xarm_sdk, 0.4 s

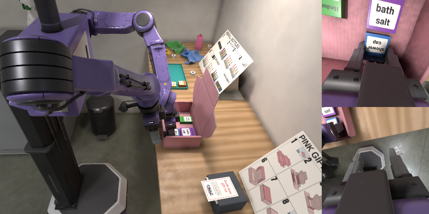R 397 -206 1056, 22 0 -98, 0 -100 0, 60. L 491 -37 870, 21 0 -98, 2 -100 0, 48. Base. Camera 341 -711 1632, 10 74 -66, 100 -6 7
right.set_servo_cartesian([397.4, -205.9, 1055.9, -179.8, -12.6, 0.2])
right.set_gripper_position(544)
left.set_servo_cartesian([491.2, -37.1, 870.0, 179.9, -12.0, 1.0])
left.set_gripper_position(432)
base.move(0.0, 0.0, 0.0)

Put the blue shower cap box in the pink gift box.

left.set_servo_cartesian([491.0, -36.9, 871.8, 179.8, -11.9, 1.0])
left.set_gripper_position(536)
